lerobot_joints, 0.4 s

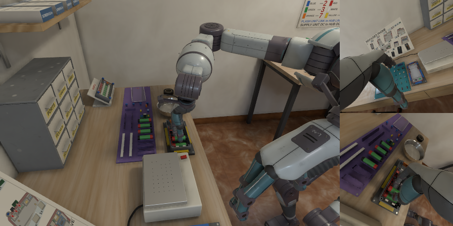R joints 131 54 -101 113 84 -99 158, 677 -264 51, 5 33 -94, -17 -93 -34, 13, tips 21 42 153, 34 76 155, 9 75 155. L joints 118 55 -58 127 66 -98 63, 666 189 271, 0 0 -100, -100 0 0, 119, tips 22 14 152, 30 -130 154, 6 -130 154. Torso joints 290. Base. Camera 925 360 621, -26 -79 -56, -95 31 0
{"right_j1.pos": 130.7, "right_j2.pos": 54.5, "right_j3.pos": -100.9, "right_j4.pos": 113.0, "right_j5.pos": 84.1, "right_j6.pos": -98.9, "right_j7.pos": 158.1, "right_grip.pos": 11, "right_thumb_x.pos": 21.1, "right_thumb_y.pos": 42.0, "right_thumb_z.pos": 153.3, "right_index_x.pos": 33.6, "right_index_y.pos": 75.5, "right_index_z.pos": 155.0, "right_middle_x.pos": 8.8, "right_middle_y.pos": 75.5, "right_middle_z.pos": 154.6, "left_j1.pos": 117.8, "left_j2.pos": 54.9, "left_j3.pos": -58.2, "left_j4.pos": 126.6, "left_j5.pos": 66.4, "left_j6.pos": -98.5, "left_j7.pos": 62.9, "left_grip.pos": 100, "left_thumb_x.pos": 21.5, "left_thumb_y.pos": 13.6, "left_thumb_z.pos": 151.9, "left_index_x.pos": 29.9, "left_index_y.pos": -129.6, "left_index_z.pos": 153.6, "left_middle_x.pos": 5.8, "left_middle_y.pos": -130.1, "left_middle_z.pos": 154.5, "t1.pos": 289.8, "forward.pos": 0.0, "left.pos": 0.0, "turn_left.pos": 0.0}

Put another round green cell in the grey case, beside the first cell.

{"right_j1.pos": 130.4, "right_j2.pos": 54.5, "right_j3.pos": -100.9, "right_j4.pos": 113.1, "right_j5.pos": 83.8, "right_j6.pos": -98.7, "right_j7.pos": 158.2, "right_grip.pos": 0, "right_thumb_x.pos": 22.1, "right_thumb_y.pos": 53.0, "right_thumb_z.pos": 150.3, "right_index_x.pos": 32.7, "right_index_y.pos": 69.8, "right_index_z.pos": 153.3, "right_middle_x.pos": 8.4, "right_middle_y.pos": 69.7, "right_middle_z.pos": 152.2, "left_j1.pos": 117.8, "left_j2.pos": 54.9, "left_j3.pos": -58.2, "left_j4.pos": 126.6, "left_j5.pos": 66.5, "left_j6.pos": -98.5, "left_j7.pos": 62.9, "left_grip.pos": 100, "left_thumb_x.pos": 21.5, "left_thumb_y.pos": 13.6, "left_thumb_z.pos": 151.9, "left_index_x.pos": 29.9, "left_index_y.pos": -129.6, "left_index_z.pos": 153.6, "left_middle_x.pos": 5.8, "left_middle_y.pos": -130.1, "left_middle_z.pos": 154.5, "t1.pos": 289.8, "forward.pos": -0.1, "left.pos": 0.0, "turn_left.pos": 0.0}
